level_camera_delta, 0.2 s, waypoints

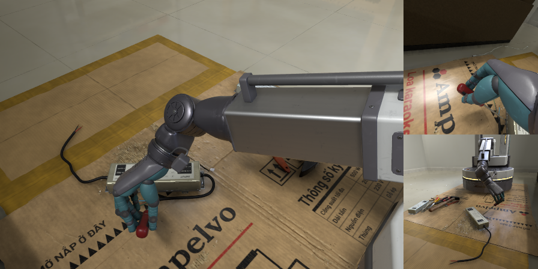R -121 539 329, 6 90 -43, -100 5 -4, 19, tips 11 24 127, 21 60 122, 8 56 123, -13 56 120, -28 57 108. Camera 655, 0 68 73, 100 0 0

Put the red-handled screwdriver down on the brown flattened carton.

R502500502500509516485t497517497i500500500m497491496r501494498l500500500
